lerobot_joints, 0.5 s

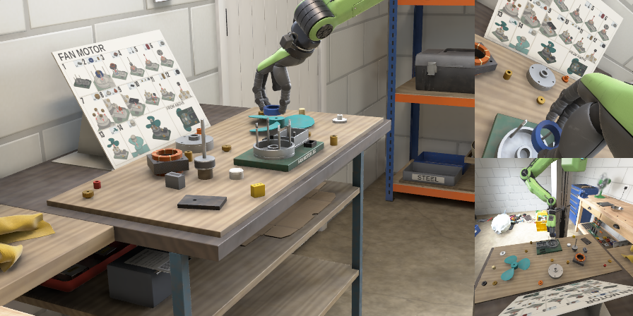R joints -36 50 106 -52 83, 298 -460 141, 2 -2 -100, 70 -71 3, 35, tips 15 21 124, 24 71 125, 6 70 125, -10 43 56. Torso joints 943. Base. Camera 308 1088 491, 5 -96 -29, -100 -4 -4
{"j1.pos": -36.4, "j2.pos": 50.4, "j3.pos": 106.3, "j4.pos": -51.6, "j5.pos": 83.0, "grip.pos": 36, "thumb_x.pos": 14.9, "thumb_y.pos": 20.9, "thumb_z.pos": 124.4, "index_x.pos": 23.5, "index_y.pos": 71.3, "index_z.pos": 125.3, "middle_x.pos": 6.1, "middle_y.pos": 70.3, "middle_z.pos": 125.1, "ring_x.pos": -10.1, "ring_y.pos": 43.3, "ring_z.pos": 55.9, "t1.pos": 942.9, "forward.pos": 0.0, "left.pos": 0.0, "turn_left.pos": 0.0}

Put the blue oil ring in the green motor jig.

{"j1.pos": -35.2, "j2.pos": 48.3, "j3.pos": 103.3, "j4.pos": -49.5, "j5.pos": 80.9, "grip.pos": 21, "thumb_x.pos": 16.1, "thumb_y.pos": 37.1, "thumb_z.pos": 121.1, "index_x.pos": 22.5, "index_y.pos": 62.9, "index_z.pos": 123.7, "middle_x.pos": 6.0, "middle_y.pos": 63.3, "middle_z.pos": 123.0, "ring_x.pos": -10.0, "ring_y.pos": 42.6, "ring_z.pos": 55.7, "t1.pos": 942.8, "forward.pos": 0.0, "left.pos": 0.0, "turn_left.pos": 0.0}
